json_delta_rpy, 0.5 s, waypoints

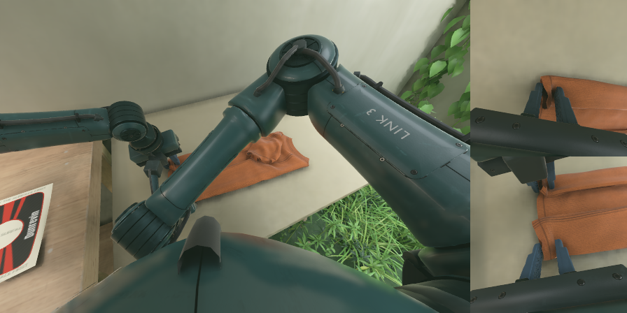R 341 107 18, 62 5 -78, 26 -95 15, 23. L 473 129 17, 29 -12 -95, 18 -97 18, 22. Base. Head -8 48. Camera 107 -11 427, 66 -9 -74, -14 -99 0

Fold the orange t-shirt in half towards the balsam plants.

{"right": {"position": {"x": 3.9, "y": -11.0, "z": -1.5}, "rotation": {"roll": -0.7, "pitch": 0.1, "yaw": -0.4}, "grip": 0.07}, "left": {"position": {"x": 2.7, "y": -9.9, "z": -1.0}, "rotation": {"roll": 0.0, "pitch": -0.4, "yaw": 0.0}, "grip": 0.07}, "base": {"forward": 0.1, "left": -0.2, "turn_left": 0.0}, "head": {"pan": -0.2, "tilt": 0.0}}
